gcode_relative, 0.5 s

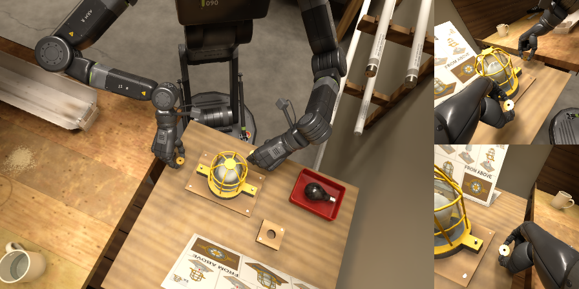R 440 -200 48, 19 29 -94, 84 -54 0, 11, tips 15 28 124, 16 62 125, 7 44 64, -10 41 57, -21 41 52. L 467 35 80, -29 -17 -94, -52 86 0, 10, tips 15 -29 124, 15 -64 126, 6 -44 66, -10 -40 58, -21 -40 52. Base. Camera 789 -173 947, -39 10 -91, 16 99 4

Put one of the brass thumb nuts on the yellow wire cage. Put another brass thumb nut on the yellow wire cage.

T1 G91 G1 X15.4 Y30.7 Z31.4 A0.1 B0.1 C8.0 S0.0
T1 M100 (thumb) 1.6 0.1 0.5
T1 M100 (middle) 0.0 1.0 0.0
T1 M100 (ring) -0.9 1.5 -1.2
T1 M100 (little) -0.3 1.0 0.2
T2 G91 G1 X48.5 Y-9.3 Z2.1 A-0.3 B-0.1 C20.4 S0.0
T2 M100 (middle) 0.1 -1.0 -2.1
T2 M100 (ring) -0.8 -3.0 -2.4
T2 M100 (little) -0.5 -1.3 -1.1
